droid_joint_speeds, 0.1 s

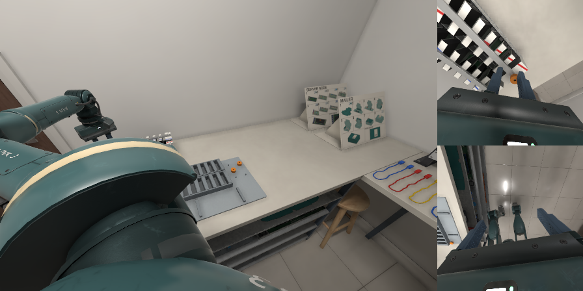R joints 114 37 -90 107 -67 98 -108, 397 -124 311, 0 0 -100, 0 -100 0, 110. L joints 84 132 -90 73 -85 87 -129, -8 739 163, 0 0 -100, -94 -35 0, 32. Torso joints 390. Base. Head 54 36. Camera 81 71 534, 48 65 -59, 81 -59 0

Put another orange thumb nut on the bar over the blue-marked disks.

[-0.01, -0.01, -0.01, -0.02, -0.01, 0.00, -0.02, 0.00, -0.05, -0.04, 0.05, 0.76, -0.03, -0.02, 1.21, 0.71, 0.000, 0.000, 0.000, 0.00, 0.00, 0.00]
